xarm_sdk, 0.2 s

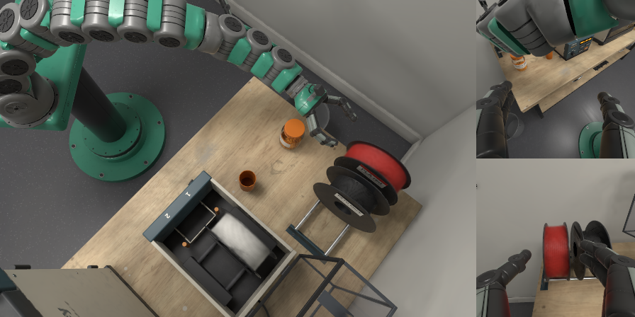R 987 -297 223, 77 -60 -21, -62 -79 0, 75, tips 0 -47 145, 12 45 147, -12 45 147. L 595 -13 281, 20 -77 -60, -97 -25 0, 126, tips 0 75 145, 12 -74 147, -12 -74 147. Camera 742 -660 1040, -3 31 -95, 100 7 -1
right.set_servo_cartesian([986.5, -297.5, 223.0, 179.0, -77.8, -37.0])
right.set_gripper_position(507)
right.move_thumb(0.0, -46.8, 145.4)
right.move_index(11.5, 45.4, 146.7)
right.move_middle(-11.5, 45.4, 146.7)
left.set_servo_cartesian([594.6, -13.2, 280.8, 179.9, -52.9, -75.4])
left.set_gripper_position(850)
left.move_thumb(0.0, 75.2, 145.4)
left.move_index(11.5, -74.1, 146.5)
left.move_middle(-11.5, -74.1, 146.5)

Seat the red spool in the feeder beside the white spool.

right.set_servo_cartesian([996.1, -305.1, 218.1, 179.4, -78.0, -37.2])
right.set_gripper_position(508)
right.move_index(11.5, 45.9, 146.5)
right.move_middle(-11.5, 45.9, 146.5)
left.set_servo_cartesian([594.4, -14.1, 280.8, 179.8, -53.0, -75.5])
